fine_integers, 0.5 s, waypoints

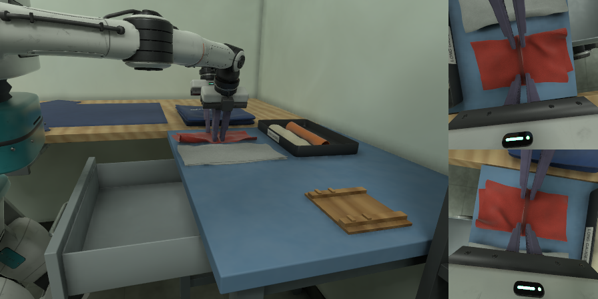R 600 98 838, 4 38 -93, 99 -12 -1, 13. L 612 194 837, -3 -25 -97, -99 13 0, 14. Base. Camera 274 -734 1087, 37 88 -31, 93 -38 3
60026,9799,83757,-21348,-18878,-4149,1340,61216,19426,83720,19373,-22056,2505,1359,0,0,0

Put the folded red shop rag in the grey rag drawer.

60025,9815,83570,-21348,-18878,-4150,938,61224,19428,83419,19327,-21985,2482,959,-7,1,0
